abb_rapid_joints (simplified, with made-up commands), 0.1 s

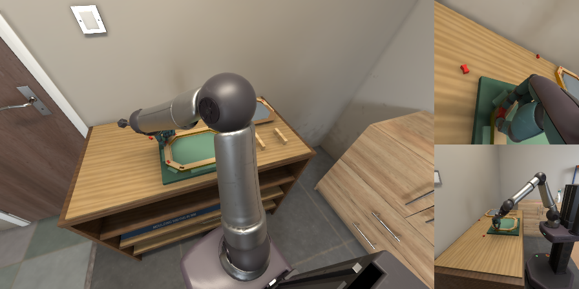R joints 7 26 30 98 -58 51 89, 582 64 66, -1 -1 -100, 81 -59 0, 9, tips 15 30 124, 15 63 125, 7 45 63, -11 43 56, -22 42 51. Torso joints 537. Base. Camera 11 115 602, 59 -34 -73, -49 -87 0
MoveAbsJ [7.3,25.7,29.6,97.8,-58.1,51.0,88.6], v10, fine, tool0;
g_MoveTo 8.8;
Set_thumb [15.0,30.1,124.1];
Set_index [15.2,62.8,125.4];
Set_middle [6.9,45.0,62.6];
Set_ring [-10.5,43.1,55.5];
Set_little [-22.1,41.8,50.6];
Set_torso [536.7];
Set_base [0.0,0.0,0.0];

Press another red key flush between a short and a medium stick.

MoveAbsJ [8.1,24.9,30.8,97.1,-55.8,52.4,86.4], v50, fine, tool0;
g_MoveTo 11.5;
Set_thumb [15.0,28.8,124.0];
Set_index [15.0,64.5,125.3];
Set_middle [6.9,44.5,63.4];
Set_ring [-10.6,42.2,56.4];
Set_little [-21.5,41.3,51.2];
Set_base [0.1,0.2,0.0];
